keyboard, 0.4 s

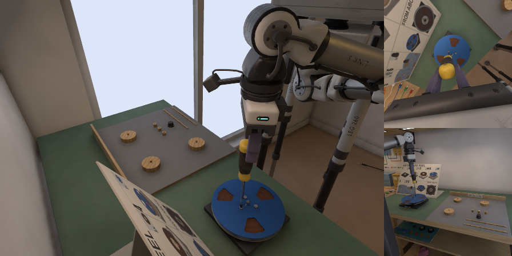R 113 287 357, 0 100 0, 11 0 99, 31. Camera 520, -1 55 84, 100 1 0

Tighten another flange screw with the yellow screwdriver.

> a2 w1 e50 x9
